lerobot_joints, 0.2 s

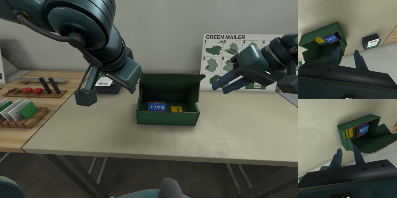R joints 137 57 -118 115 -62 59 45, 446 -161 188, 32 44 -84, -20 90 39, 34. L joints 150 35 -115 130 -80 73 62, 391 125 205, 57 6 -82, 33 90 30, 43. Torso joints 343. Base. Head 9 38. Camera 115 13 383, 77 12 -62, 15 -99 0
{"right_j1.pos": 137.1, "right_j2.pos": 56.8, "right_j3.pos": -118.3, "right_j4.pos": 115.4, "right_j5.pos": -62.4, "right_j6.pos": 58.5, "right_j7.pos": 44.8, "right_grip.pos": 31, "left_j1.pos": 149.8, "left_j2.pos": 35.4, "left_j3.pos": -115.3, "left_j4.pos": 129.6, "left_j5.pos": -80.4, "left_j6.pos": 73.1, "left_j7.pos": 62.0, "left_grip.pos": 39, "t1.pos": 342.6, "forward.pos": 0.0, "left.pos": 0.0, "turn_left.pos": 0.0, "pan.pos": 8.6, "tilt.pos": 38.4}

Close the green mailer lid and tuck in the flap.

{"right_j1.pos": 130.6, "right_j2.pos": 58.6, "right_j3.pos": -115.0, "right_j4.pos": 107.9, "right_j5.pos": -47.6, "right_j6.pos": 61.1, "right_j7.pos": 40.4, "right_grip.pos": 31, "left_j1.pos": 149.3, "left_j2.pos": 35.8, "left_j3.pos": -112.3, "left_j4.pos": 127.7, "left_j5.pos": -76.8, "left_j6.pos": 75.8, "left_j7.pos": 44.7, "left_grip.pos": 39, "t1.pos": 342.6, "forward.pos": 0.0, "left.pos": 0.0, "turn_left.pos": 0.0, "pan.pos": 8.6, "tilt.pos": 38.4}
